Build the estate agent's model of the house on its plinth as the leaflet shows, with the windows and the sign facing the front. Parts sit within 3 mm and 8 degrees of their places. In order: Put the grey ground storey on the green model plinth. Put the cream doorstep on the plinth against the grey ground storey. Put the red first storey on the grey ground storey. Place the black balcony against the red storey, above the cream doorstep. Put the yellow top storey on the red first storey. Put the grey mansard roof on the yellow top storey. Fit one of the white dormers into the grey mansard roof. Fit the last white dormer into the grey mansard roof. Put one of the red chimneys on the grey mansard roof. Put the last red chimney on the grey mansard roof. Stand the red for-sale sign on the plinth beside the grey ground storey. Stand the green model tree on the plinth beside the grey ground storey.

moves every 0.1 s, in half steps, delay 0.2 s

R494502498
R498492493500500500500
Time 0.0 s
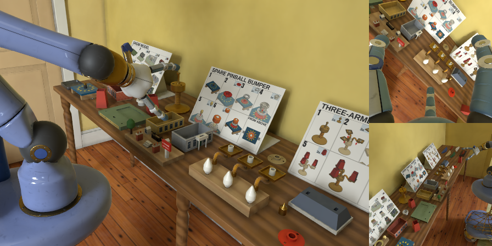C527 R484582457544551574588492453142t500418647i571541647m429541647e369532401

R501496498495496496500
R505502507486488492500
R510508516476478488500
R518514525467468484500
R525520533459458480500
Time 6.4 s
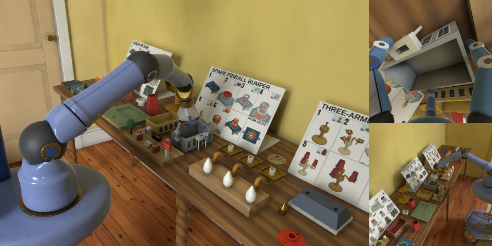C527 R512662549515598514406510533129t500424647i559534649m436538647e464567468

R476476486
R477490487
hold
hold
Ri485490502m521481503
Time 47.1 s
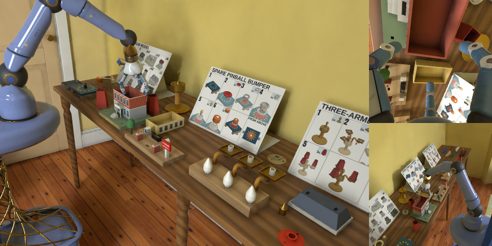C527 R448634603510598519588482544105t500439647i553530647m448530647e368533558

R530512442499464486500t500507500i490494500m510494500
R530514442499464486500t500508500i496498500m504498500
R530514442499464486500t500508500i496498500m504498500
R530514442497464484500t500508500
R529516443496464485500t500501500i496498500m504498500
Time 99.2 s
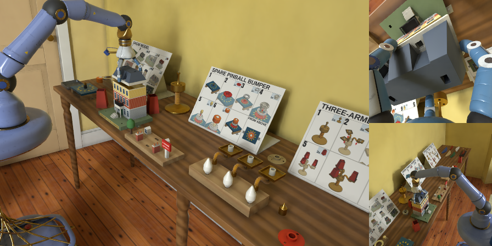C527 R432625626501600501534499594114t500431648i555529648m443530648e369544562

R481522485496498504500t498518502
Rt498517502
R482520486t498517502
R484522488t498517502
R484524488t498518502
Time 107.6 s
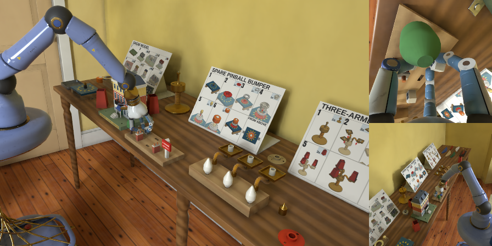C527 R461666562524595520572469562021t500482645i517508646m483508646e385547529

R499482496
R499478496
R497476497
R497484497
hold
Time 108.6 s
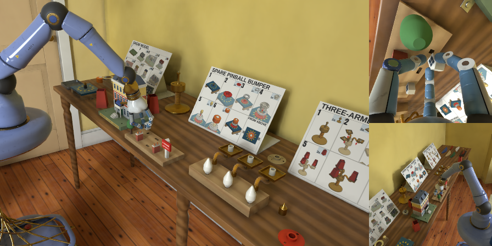C527 R461660562524595520572469562020t500483645i517507646m483508647e381544530

R496418498
R484410509500500503500
R470410521
R455420537
R442430549
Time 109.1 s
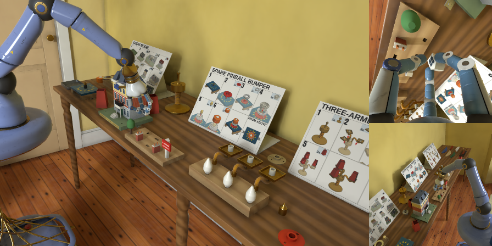C527 R459640564524595520572469562020t500483645i517507646m483508647e372536530

R434438555
R433442560
R431446561500502503500
R430448562
R430450562
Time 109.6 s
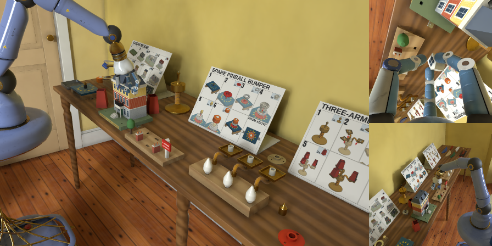C527 R443622578524595519572469562020t500483645i517507646m483508647e355527534

R430452562
R431454564
R434458564
R440468561
R447478560
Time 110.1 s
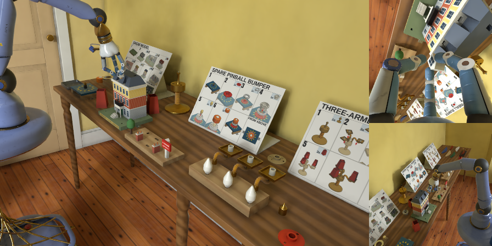C527 R425610595523595519573470561020t500483645i517507646m483508647e340523535

R457492557500500503500
R470508551
R489524536
R503530524
R509526513
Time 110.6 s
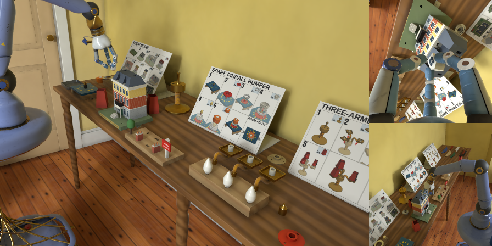C527 R414608611522596518574471561020t500483645i517507646m483508647e338523538

R509520510
R505510503
hold
R497498497
hold
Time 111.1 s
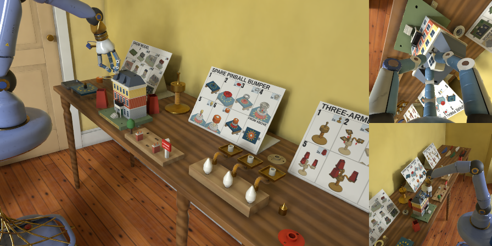C527 R417613614522596519574471561020t500483645i517507646m483508647e343525542

hold
R500504500
R503510503500500497500
R503512503
R501508501
hold
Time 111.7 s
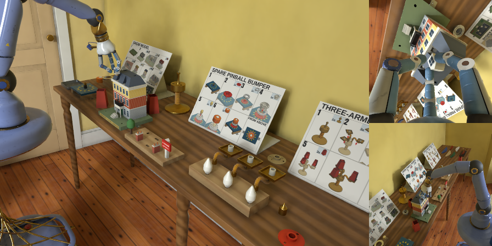C527 R418614615523596519573471561020t500483645i517507646m483508647e344525542

hold
R496500498
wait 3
R497498497501502499500
R499500499
R500502500
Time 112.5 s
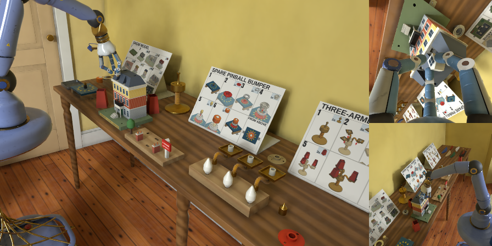C527 R418615616523596519573470561020t500483645i517507646m483508647e344525543

R500506500
hold
hold
hold
R499506499
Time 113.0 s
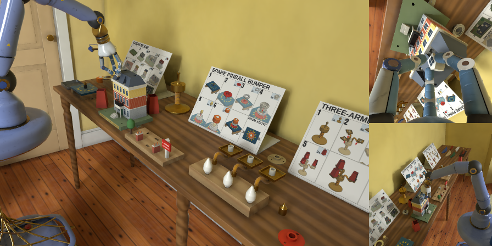C527 R419616616523595519574470561020t500483645i517507646m483508647e345526544

R499514499
R500516500
R500514500
R499510499499500501500
R496508498
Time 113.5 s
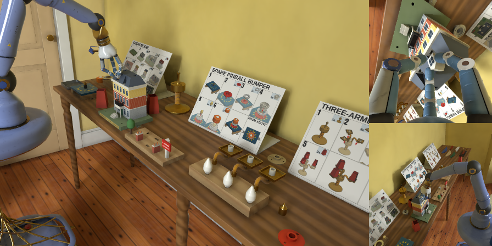C527 R419619616523595519574470561020t500483645i517507646m483508647e346526544

R496506498
R497504497
R497506497
R497510497
R496512498
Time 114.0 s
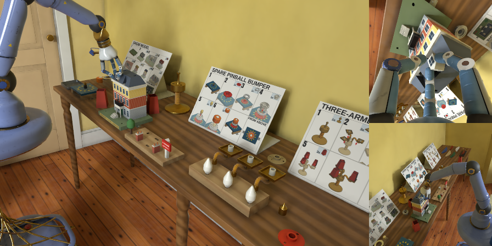C527 R419621616523596518574471561020t500483645i517507646m483508647e347527546

R496510498
hold
R497500497
hold
hold
hold
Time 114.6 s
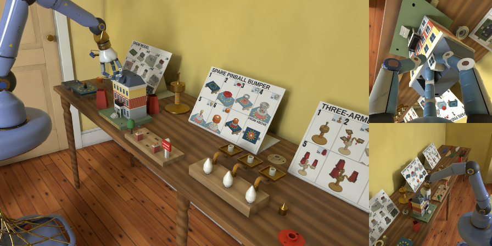C527 R419623616523596518574471561020t500483645i517507646m483508647e348527546

Rt500497500i497501498m503500498
Rt500492501i504505500m497504500
Rt500489501i508507500m493506500
Rt500491501i508507500m492506500
Ri508506501m492506501
Ri507506501
Rm495504501
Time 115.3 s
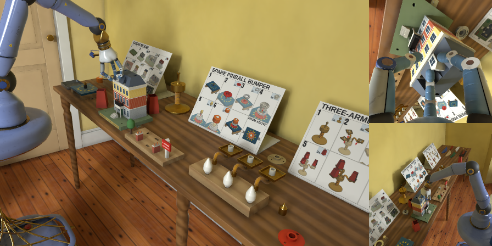C527 R419623616523596518574471561035t500473646i522511645m478512646e348527546

hold
Ri504504501m497503500
R496500498i503503502m498503501
hold
R495498497m500502501
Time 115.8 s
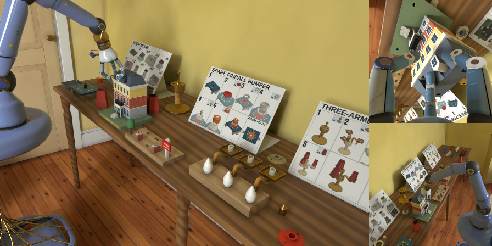C527 R419623616523596518574471561044t500471646i526515646m473515646e348527546

R493498495i501502501m500501500
R491496492m501500500
R488490489i500502501
R487482488i499501500m502499500
R482468486i498498499m502498500
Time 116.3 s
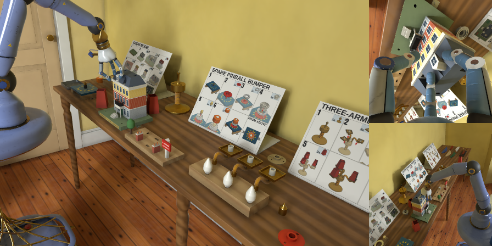C527 R418622615523596518574471561046t500471646i527517647m473517647e346526545

R484458482t500502500i496496499m502498500
R499456463i496497499m502498499
R521466442501500501500t500504499i493496498m506496498
R543490425t500501500i499499500m502499500
R560514417501502499500t500503499i496497499m505497499
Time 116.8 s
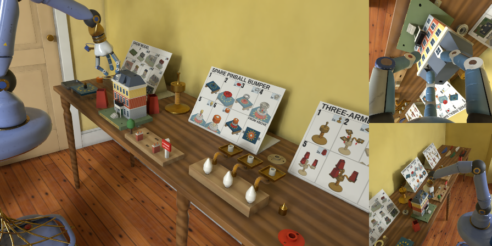C527 R417614609523596518574470561039t500473646i524514647m476514646e341524540

R568530416t500499501i502501501m499501501
R568534416
R569536418
R569538418
R567538419
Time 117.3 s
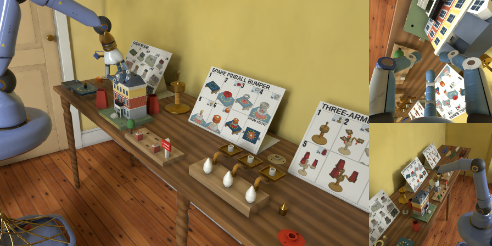C527 R434619588523595519574470560036t500474647i523513647m478513646e346524536

R567540419501502499500
R569542421
R569542421
R566542420
R564542422501502499500
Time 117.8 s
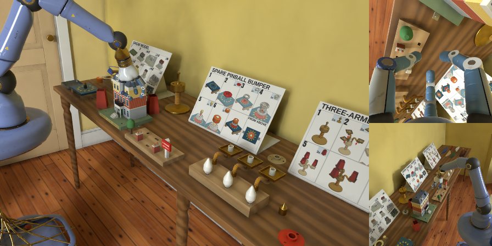C527 R453629568523595519575470559037t500473647i523513647m477513647e360530533

R566546423
R564548425
R558546430500502497500
R551544437
R543542446
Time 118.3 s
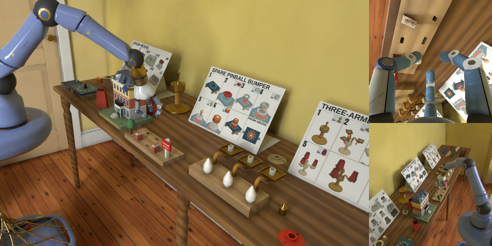C527 R472641549523595519575470558037t500473647i523513647m477513647e378540525

R535540455
R525540465
R516540475501502499500
R507534486
R500528494
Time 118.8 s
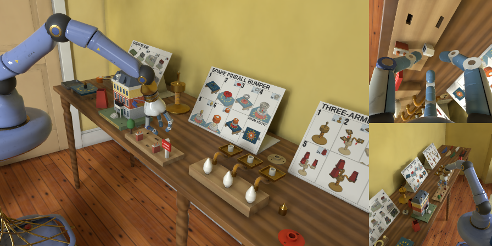C527 R482652537524595519576469558037t500473647i523513647m477513647e389552519

R495516497
R495506497
hold
hold
R497510497
R496522496499500499500
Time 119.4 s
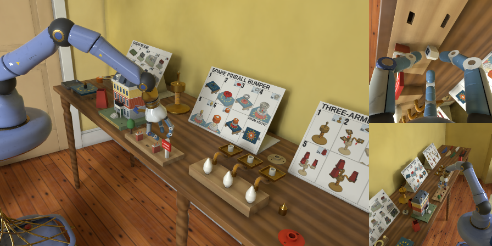C527 R483657536524595519576469557037t500473647i523513647m477513647e391555518

R496528496
R496528496
R496526496
R496524496t500503500i497498500m502498500
R495518497t500506500i496497500m504497500
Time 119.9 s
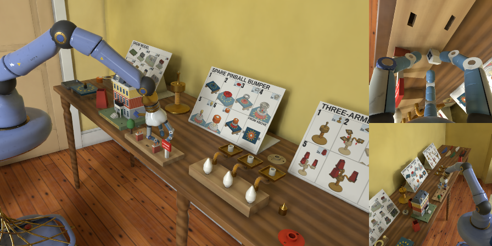C527 R484662536525595518576469558037t500473647i523513647m477513647e393558518

R497512497i495497500m504497500
R497508497t500506500i495497500m504497500
Rt500501500i499500500m501500500
Rt500504498i495497498m505497498
Rt500504498i494497497m506497497
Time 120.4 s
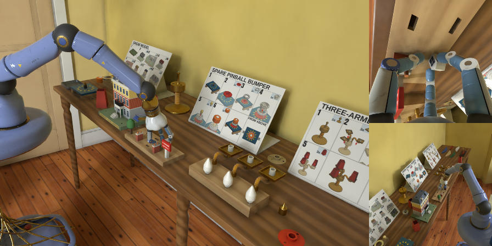C527 R484666536525595519576469558026t500480647i519510647m481510647e394560518

Rt500505498
R495500497
R495496497t500501500
R496490496
R496486496
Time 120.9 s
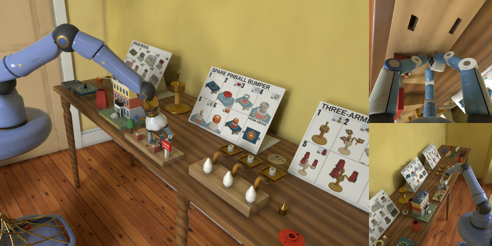C527 R484666536525595518576469558019t500485645i517508646m483508646e394560518

R496482496
R497476497
R497476497
R495486497
hold
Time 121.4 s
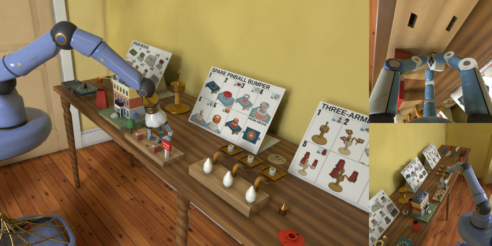C527 R484662536525595518576469558019t500485645i517508646m483508646e393557518

R497500497
hold
hold
R493480498
R487458506
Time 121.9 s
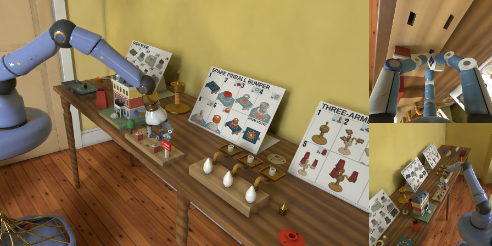C527 R484660536525595518576469558019t500485645i517508646m483508646e392557518

R472444522
R455440537
R443438550
R436438557
R434442561
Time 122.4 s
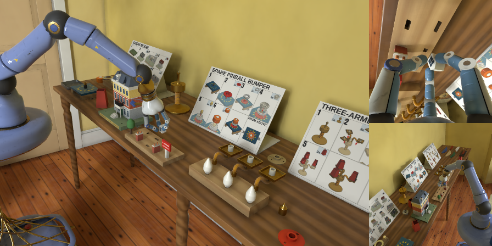C527 R478649541525595518575469558019t500485645i517508646m483508646e385548521

R432444562501498501500
R431446564
R428446564501498501500
R429448565
R429448565
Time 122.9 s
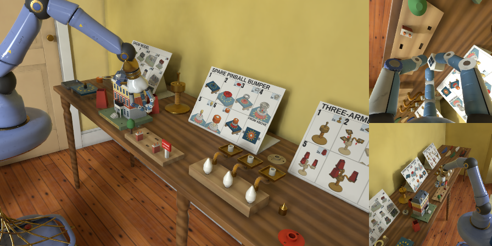C527 R461634558525595518575469558019t500485645i517508646m483508646e368534529

R431450567501498501500
R429450568
R431452567501498501500
R434454567
R439460564501498501500
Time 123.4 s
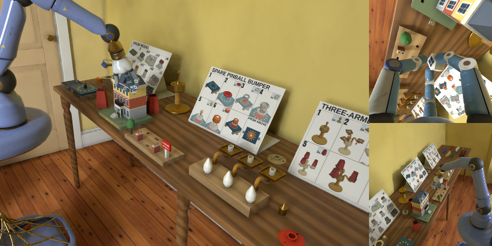C527 R443621576525595519574468559019t500485645i517508646m483508646e351526533

R447464560
R455472555
R463480552
R480496544
R496510535
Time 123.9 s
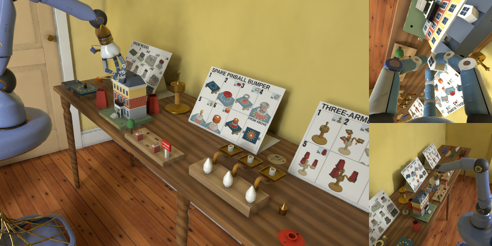C527 R428611593525595520574468559019t500485645i517508646m483508646e340523535

R508518525
R509516513
R505508503
hold
R497500497
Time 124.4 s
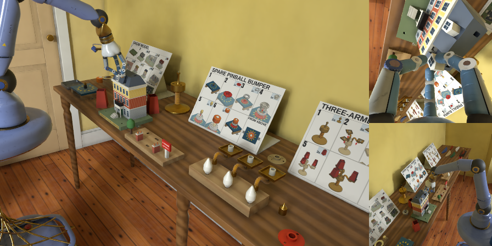C527 R427613602524595520574469560019t500485645i517508646m483508646e344524538

hold
R497500497
R500504500501498499500
R501508501
R503510503
R501508501503500500500
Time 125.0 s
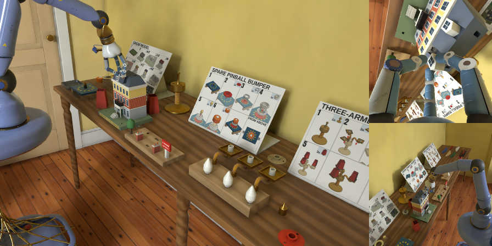C527 R428614603525595520574468560019t500485645i517508646m483508646e344525539

hold
hold
R497500497
hold
hold
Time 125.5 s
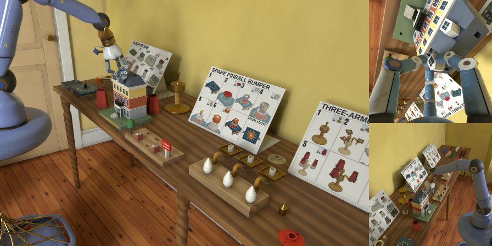C527 R429615604525595521573467559019t500485645i517508646m483508646e346525539

R497498497
hold
R499498499499500499500
R501500499
R500504500
R499506499
hold
